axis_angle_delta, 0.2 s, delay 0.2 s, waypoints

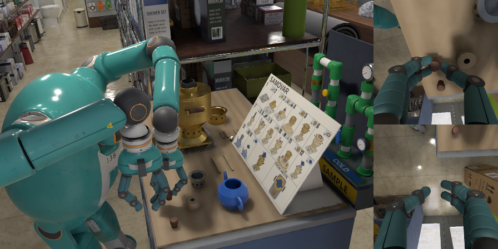R 359 -384 213, 0 0 -100, 93 36 0, 18, tips 0 -18 146, 12 17 147, -12 17 147. L 357 -158 68, -5 -1 -100, 99 10 -5, 13, tips 0 16 145, 12 -14 147, -12 -14 146. Base. Camera 564 -986 727, -15 87 -46, 99 13 -7

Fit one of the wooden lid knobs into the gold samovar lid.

right position: 0.0 0.1 0.0; gripper: 1.8; index: 0.0 -0.1 -0.1; middle: 0.0 0.0 -0.1
left position: -1.7 8.3 6.6; rotation: 0.05 0.06 1.00 6.7; gripper: 0.1; thumb: 0.0 -1.5 -0.7; index: 0.0 1.2 -0.5; middle: 0.0 1.1 -0.4
base: 0.0 0.0 0.0
